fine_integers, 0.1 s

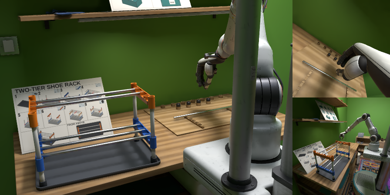R 720 -260 189, 17 0 -99, 99 -1 17, 16, tips 21 48 177, 33 85 178, 9 86 178, -14 57 94, -30 55 85. Base. Camera -599 631 602, 88 -37 -29, -40 -92 -4
72019,-25964,18897,21477,21228,1840,1591,2139,4813,17650,3342,8495,17819,913,8574,17819,-1393,5679,9352,-3006,5547,8475,0,0,0

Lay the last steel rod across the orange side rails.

73183,-29072,15254,21408,21145,1828,1595,2129,4826,17649,3414,8500,17819,915,8568,17821,-1412,5669,9368,-2988,5534,8440,4,15,-1
